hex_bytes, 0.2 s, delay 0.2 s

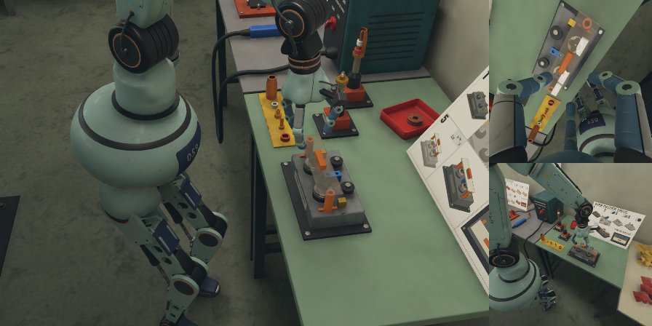R 130 646 790, 12 99 -7, -98 11 -15, 63, tips 0 -40 146, 34 20 146, -34 20 146. Base. Camera 828, 0 68 73, 100 0 0

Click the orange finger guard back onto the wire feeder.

7BE84F76687C86A8008DA800800800800800800800800800800800800
